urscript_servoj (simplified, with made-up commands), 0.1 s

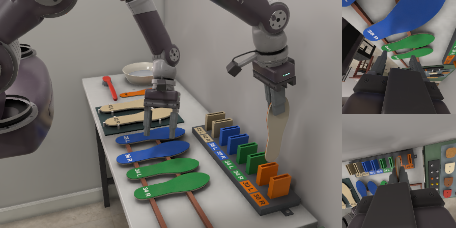R joints 1 46 22 51 1 46 -2, 648 -201 248, 26 1 -97, -1 -100 -1, 9. L joints -13 45 34 75 41 42 34, 424 7 107, -23 -39 -89, 83 -55 3, 64. Torso joints 807. Base. Camera 169 -790 598, 30 84 -46, 94 -34 0
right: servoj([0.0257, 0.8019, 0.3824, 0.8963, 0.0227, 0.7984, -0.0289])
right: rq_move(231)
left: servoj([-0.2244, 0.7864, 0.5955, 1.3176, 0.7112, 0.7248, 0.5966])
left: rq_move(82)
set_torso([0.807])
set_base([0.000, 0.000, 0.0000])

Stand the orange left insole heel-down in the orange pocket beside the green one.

right: servoj([0.0230, 0.8045, 0.3834, 0.8944, 0.0150, 0.7935, -0.0265])
right: rq_move(255)
left: servoj([-0.2905, 0.8068, 0.5799, 1.3075, 0.5898, 0.6890, 0.6059])
set_base([0.000, 0.000, 0.0001])
